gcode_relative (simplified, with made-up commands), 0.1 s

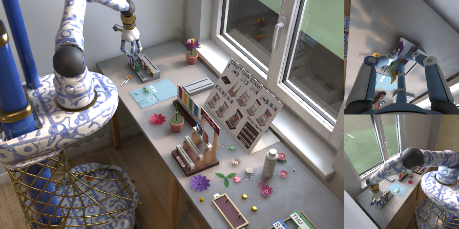R 464 390 87, 4 -1 -100, 100 0 4, 21, tips 0 -19 146, 16 9 146, -16 9 146. Base. Camera -213 -1244 1320, 35 64 -69, 88 -48 0

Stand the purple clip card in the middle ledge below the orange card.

G91 G1 X-1.4 Y-0.2 Z-6.5 A0.0 B0.0 C0.0 S18.1
M100 (thumb) 0.0 3.1 0.0
M100 (index) -0.8 -1.6 0.0
M100 (middle) 2.3 -1.1 -0.1
